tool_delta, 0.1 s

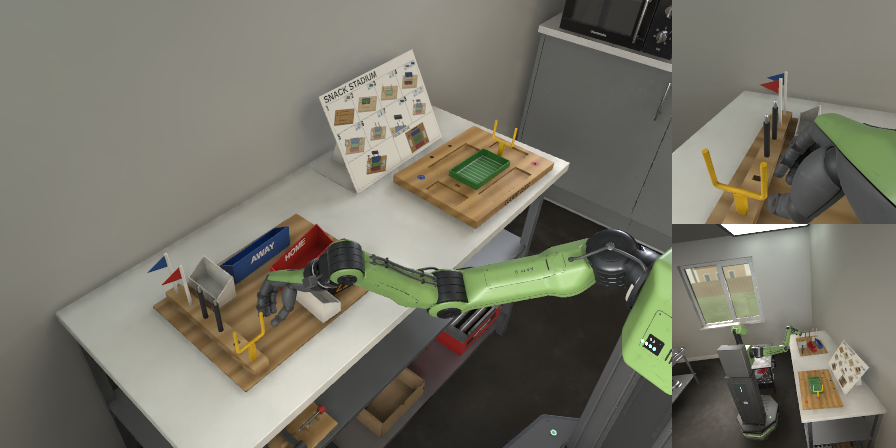R -141 937 797, -38 87 -33, -69 -3 72, 19, tips 15 30 124, 21 64 125, 4 64 125, -13 64 121. Base. Camera 1917, 0 65 76, 100 0 0

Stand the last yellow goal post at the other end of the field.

R509499516501503500501t500500500i500500500m500500500r500500500 B500500500
